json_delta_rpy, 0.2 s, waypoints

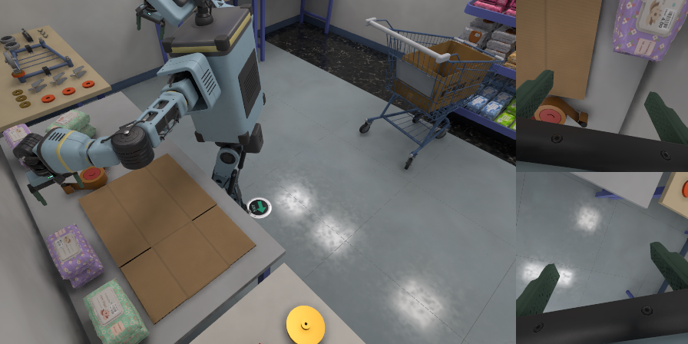R 446 -283 427, 32 1 -95, 95 1 32, 110. L 334 642 273, 6 -1 -100, 58 81 2, 110. Base. Camera -490 1131 1098, 18 -66 -73, -97 -25 -1

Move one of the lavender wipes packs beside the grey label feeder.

{"right": {"position": {"x": 0.3, "y": 0.0, "z": -0.3}}, "left": {"position": {"x": -10.3, "y": 61.2, "z": -26.0}, "rotation": {"roll": 0.6, "pitch": 1.7, "yaw": 0.5}}, "base": {"forward": -0.1, "left": 0.0, "turn_left": 0.0}}
